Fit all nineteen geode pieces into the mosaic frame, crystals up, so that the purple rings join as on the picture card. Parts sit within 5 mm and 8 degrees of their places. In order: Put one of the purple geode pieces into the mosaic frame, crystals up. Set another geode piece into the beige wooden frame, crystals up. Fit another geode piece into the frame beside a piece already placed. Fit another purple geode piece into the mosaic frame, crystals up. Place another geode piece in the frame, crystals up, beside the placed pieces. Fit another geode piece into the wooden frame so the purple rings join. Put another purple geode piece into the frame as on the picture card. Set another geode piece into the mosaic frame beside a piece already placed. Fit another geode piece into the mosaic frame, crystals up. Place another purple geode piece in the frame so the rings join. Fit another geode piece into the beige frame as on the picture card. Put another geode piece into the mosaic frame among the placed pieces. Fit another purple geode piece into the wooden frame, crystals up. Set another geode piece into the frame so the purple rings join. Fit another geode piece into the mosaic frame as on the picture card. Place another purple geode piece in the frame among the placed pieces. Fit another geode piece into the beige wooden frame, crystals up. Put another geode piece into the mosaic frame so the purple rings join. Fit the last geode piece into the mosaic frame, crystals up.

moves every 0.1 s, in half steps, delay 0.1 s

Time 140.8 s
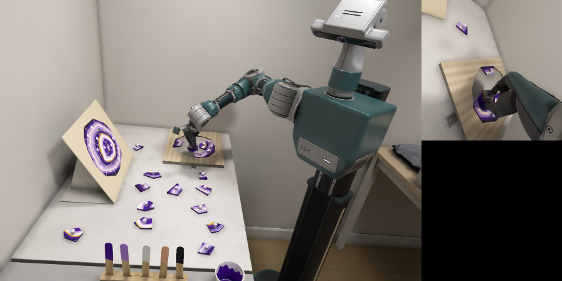C528 R499660541528595512457501590002t515535624i516558625m507545562r490542556l478542551e560582557

R528514556501550498500e499484502
R519524536502532501500e488484500
R511530519502518501500
R506528506
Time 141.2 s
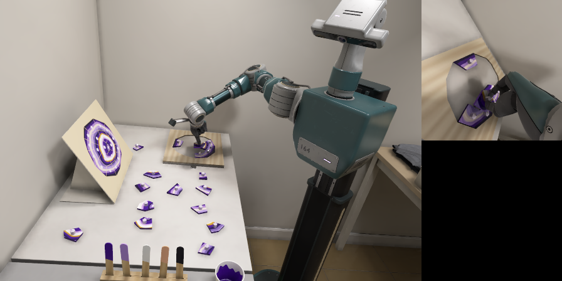C528 R504664551530595503487501599002t515535624i516558625m507545562r490542556l478542551e559580557

R500522500
hold
hold
R501500498500500500500
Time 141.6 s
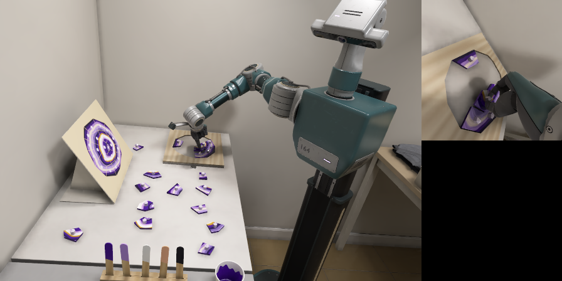C528 R504668552531595503489501599002t515535624i516558625m507545562r490542556l478542551e557580557

hold
hold
R499502497501498498500
R501504498501496498500
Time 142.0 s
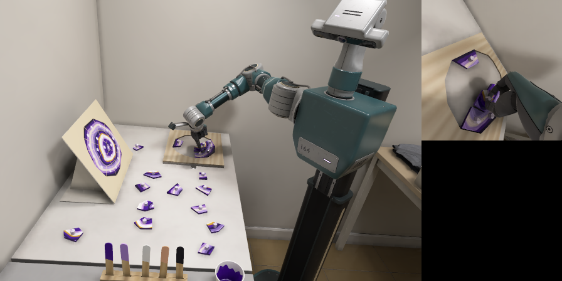C528 R504668552531595503488501599002t515535624i516558625m507545562r490542556l478542551e557580557

R501506498
R501508498500498500500
R503510499500498500500
R504510498500496500500
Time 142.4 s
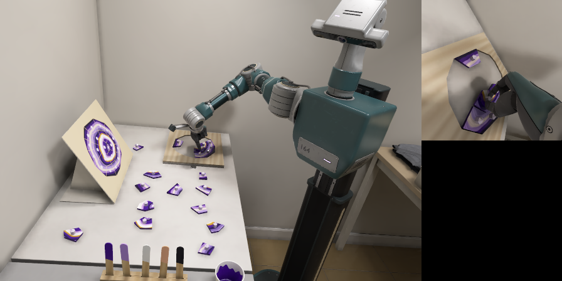C528 R504670552532595504486501599002t515535624i516558625m507545562r490542556l478542551e556580557

R505508496500496500500
R505506496502496501500
hold
R501498498
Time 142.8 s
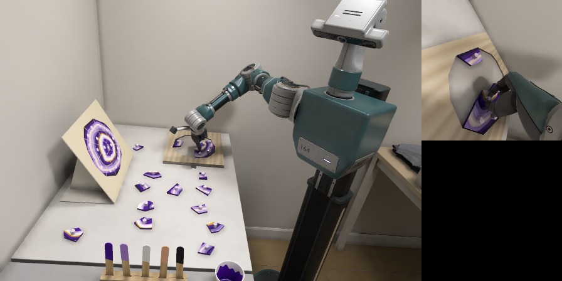C528 R505671552531595505484500599002t515535624i516558625m507545562r490542556l478542551e556580557

hold
hold
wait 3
Rt502511497r500501500
Rt501505499i501495499
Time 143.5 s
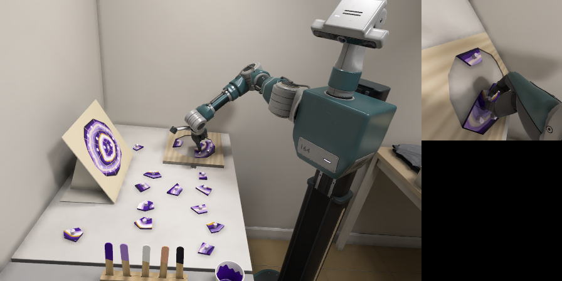C528 R505671552531595505484500599002t515535624i516558625m507545562r490543556l478542551e556579557

R501496498t499500500i500501500r500499500
R501494498t500499500r500499500
R501494498t500498500i500501500
R501494498t500498500i500502500
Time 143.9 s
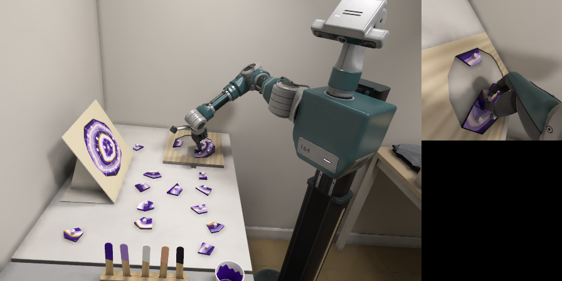C528 R505670552531595505484500599004t515533624i516559626m507545562r490542556l478542551e556579557

R500492500t500497500i499503500
R500480500m500500501r500500501l500500501
R499468497i499502500m500499505r500500503l500499504
R498456492i500502500m500499504r500499503l500499503
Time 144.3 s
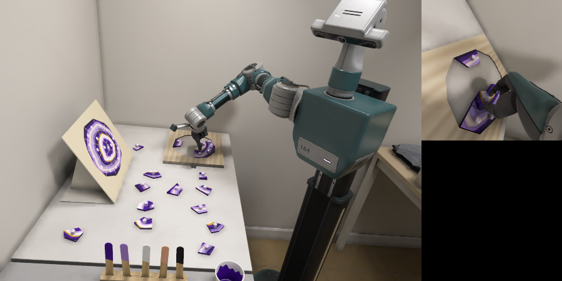C528 R505667552531595505484500599008t515531624i515562626m507545563r490542557l478542551e557579557

R497454482499498502500m500499507r500499507l501498505
R490466456497494505500r500500504l500499503
R482482429496490507500r500500504l500500503
R474492400496486509500m499501503r500500502l500500502
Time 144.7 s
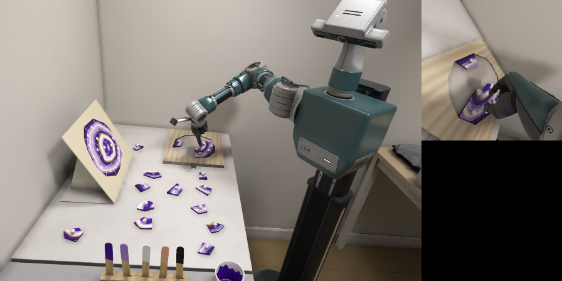C528 R503659544528596504480501598009t515530624i516564626m507544570r490541563l478540557e558578557

R467498381494484513500m499500502r500500502e428498487
R468500372493482515500m500500502r500500502l501500501
R469500371494482513500m500500502l501500501
R469498371494482513500m500500502r500499501
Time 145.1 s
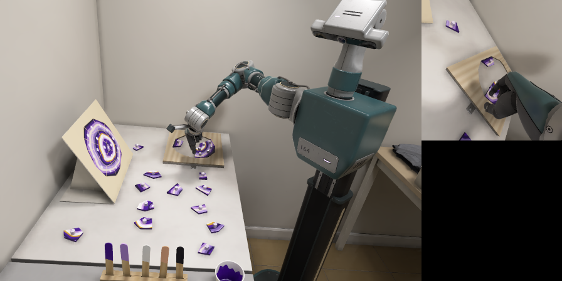C528 R497659522519598504469502595009t515530624i516564626m506544572r490541565l478540558e546578555

R467500370493482515500r500499501
R469500371493482515500l500499501
R472500373495484516500
R475504384496486514500
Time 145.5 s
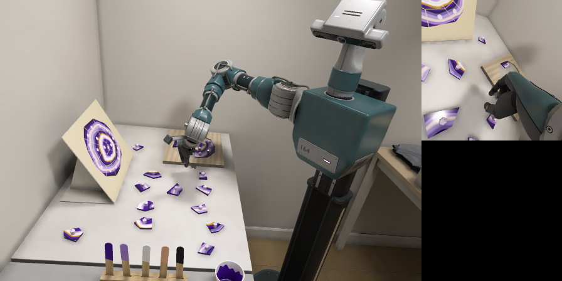C528 R490659496509600502457502590009t515530624i516564626m506544574r490540566l479539559e523577544

R478512400495486511500
R486522434497490508500
R495528463497494505500
R500528486498498503500
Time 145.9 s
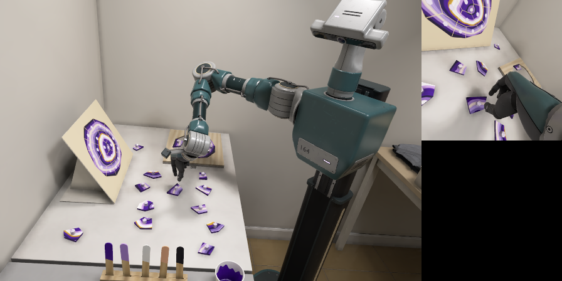C528 R485663477501600500449500586009t515530624i516564626m506544574r490540566l478539560e504578527

R503522495
hold
hold
R500498500
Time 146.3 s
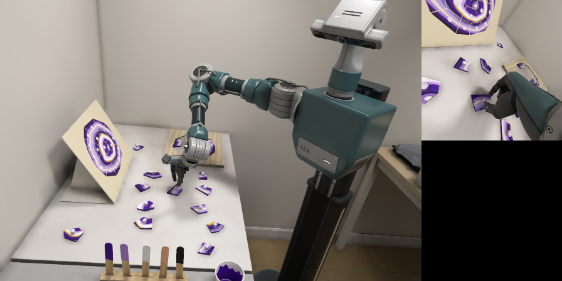C528 R485666477500600500449500586009t515530624i516564626m506544574r490540566l478539560e503579525

hold
R503500499
R503510499
R503522499500498500500t500503500i500497500
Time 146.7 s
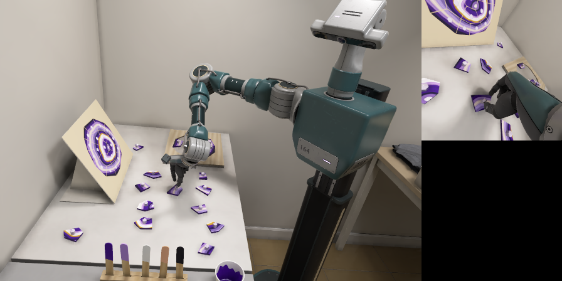C528 R485666477500600500449501586009t515530624i516564626m506544574r490540566l478539560e503579525

R503528499t500505500i500495500
R503528499i500494500
R503520499t500504500i501494500
R503512499i501494500e501510498
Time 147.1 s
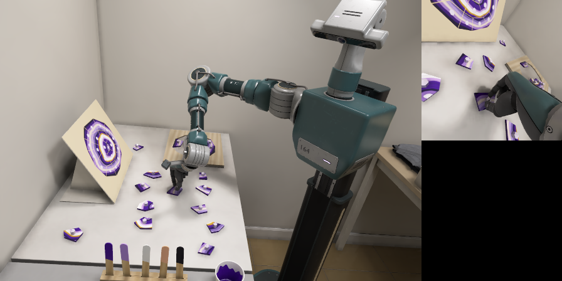C528 R485673477500600500449500586003t515534625i516559626m506544574r490540566l478539560e501581523

Rt500504498i501495498e506510506
Rt501509497i501492497m500500497r500500497l501501498
Rt501513496i502488495
Rt501513496i502489496m500500497r500500497l501501497
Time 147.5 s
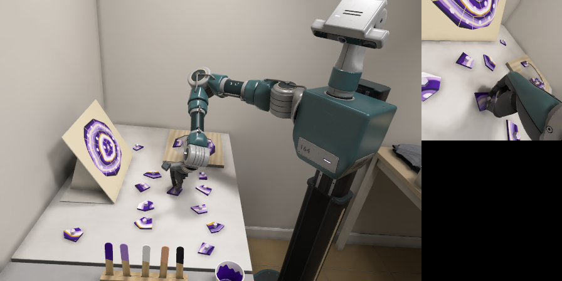C528 R484673477500600500449500586001t515534624i516557625m506544572r490540564l479539558e502582523

R503498499t501513496i502489496m500500497r500500497l501500497
R503482499m500500497r500500497
R503460499m500500497r500500497l500500498
R503438507m500500497r500500497l500500498
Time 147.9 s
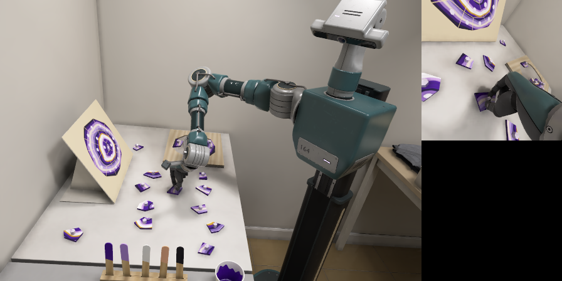C528 R484669477500600500449500586001t515535624i517557625m506544569r490540561l479540555e503581525

R504432517500502500500
R502448542500504500500m500500497r500501497l500501498
R502474570500506500500
R503492599500506500500m500500497l500501498
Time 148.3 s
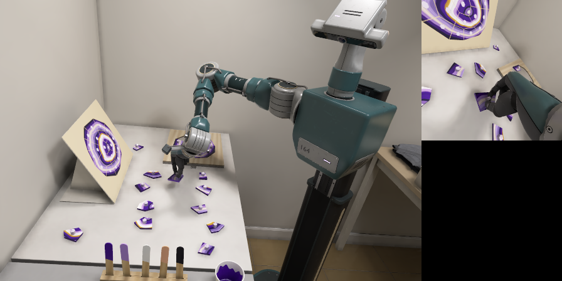C528 R484659485500600499451501587001t515535624i517557625m506544565r490540558l479541553e512578536

R502498618500508500500
R504498626502508501500t502512496m500501498r500501499l500501499e617486570
R503498628502508501500e615486562
R503498628502508501500e611488550
